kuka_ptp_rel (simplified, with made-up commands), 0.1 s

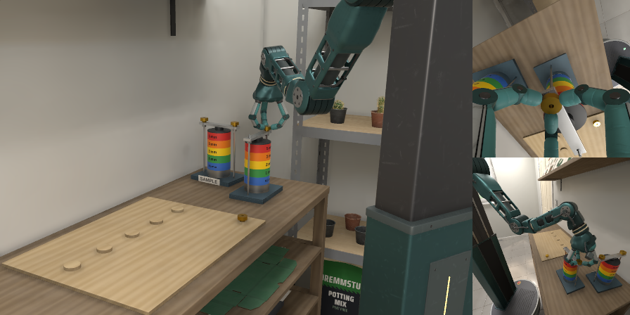R joints 10 34 83 -8 -77 -169, 606 -110 203, 0 0 -100, -93 38 0, 26, tips 0 -22 136, 18 10 137, -18 10 136. Torso joints 839. Base. Camera -692 769 509, 83 -49 -25, -50 -86 2

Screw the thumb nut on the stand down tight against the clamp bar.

PTP_REL {A1 0.00, A2 -0.04, A3 0.10, A4 0.00, A5 -0.05, A6 -0.01}
GRIP(7.2)
SET_thumb({thumb_x 0.0, thumb_y 5.1, thumb_z -3.4})
SET_index({index_x -5.9, index_y -3.5, index_z -5.4})
SET_middle({middle_x 6.2, middle_y -3.1, middle_z -5.3})
